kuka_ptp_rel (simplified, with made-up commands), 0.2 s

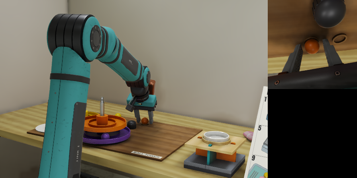R joints -34 10 104 0 38 0, 701 430 28, 38 25 -89, -56 83 0, 44. Camera -343 -861 507, 59 78 -21, 80 -61 1

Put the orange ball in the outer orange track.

PTP_REL {A1 0.01, A2 0.03, A3 -0.09, A4 -0.02, A5 0.15, A6 0.00}
GRIP(26.2)
